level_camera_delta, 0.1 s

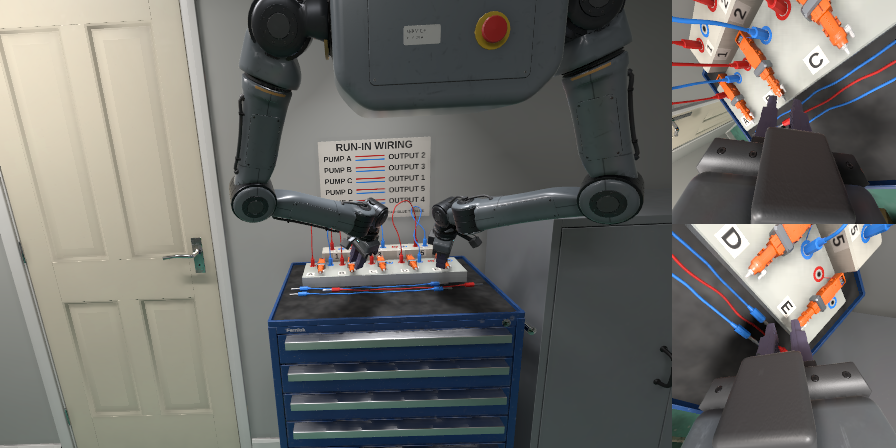R 319 380 1018, 9 87 49, 45 -47 76, 21. L 48 374 1030, -22 86 46, 51 51 -69, 21. Base. Camera 463, -1 23 97, 100 5 0

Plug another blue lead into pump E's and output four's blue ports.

R491509487484491477500 L453508486479513520500 B500500500
